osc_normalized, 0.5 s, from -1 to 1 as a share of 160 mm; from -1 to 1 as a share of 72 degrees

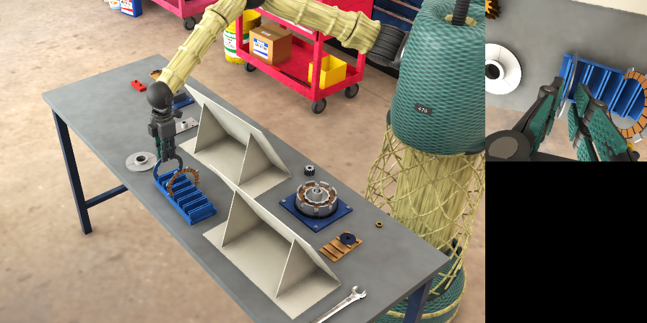R 792 -637 128, 0 0 -100, 29 96 0, 18. Camera 1828 531 1301, -61 -49 -62, -62 78 -1

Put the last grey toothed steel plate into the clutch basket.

[0.000, 0.000, 0.000, 0.000, 0.000, 0.000, 1.00]
